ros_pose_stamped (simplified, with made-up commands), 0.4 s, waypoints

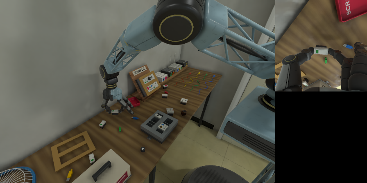R 704 402 877, 0 0 -100, -57 -82 0, 40, tips 0 -33 176, 30 110 169, 0 31 178, -30 109 169. Camera 87 687 1431, 67 -52 -53, -62 -79 -2
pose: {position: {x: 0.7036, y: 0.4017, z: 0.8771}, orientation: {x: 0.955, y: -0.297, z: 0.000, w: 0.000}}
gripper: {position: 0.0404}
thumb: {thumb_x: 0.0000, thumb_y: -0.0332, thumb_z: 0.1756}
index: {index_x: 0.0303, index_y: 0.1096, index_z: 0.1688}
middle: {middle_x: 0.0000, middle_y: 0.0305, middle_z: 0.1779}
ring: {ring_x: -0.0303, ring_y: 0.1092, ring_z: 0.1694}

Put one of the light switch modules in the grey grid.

pose: {position: {x: 0.6604, y: 0.3783, z: 0.9131}, orientation: {x: 1.000, y: 0.031, z: -0.003, w: 0.000}}
gripper: {position: 0.0261}
thumb: {thumb_x: 0.0000, thumb_y: -0.0303, thumb_z: 0.1746}
index: {index_x: 0.0303, index_y: 0.1043, index_z: 0.1715}
middle: {middle_x: 0.0000, middle_y: 0.0250, middle_z: 0.1770}
ring: {ring_x: -0.0303, ring_y: 0.1057, ring_z: 0.1710}
